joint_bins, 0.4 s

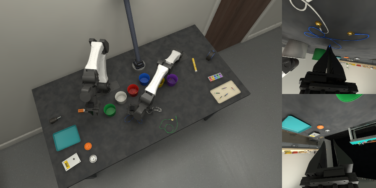R joints -31 -37 127 47 87 -8, 269 -423 965, 61 -30 -73, 40 92 -5, 25. L joints 55 62 38 56 54 -52, 330 -212 823, -29 -60 -74, 90 -43 -1, 2. Camera 704 -323 2033, -37 18 -91, 44 90 0

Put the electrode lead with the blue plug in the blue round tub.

128 128 128 128 128 128 86 126 95 132 127 133 166 0
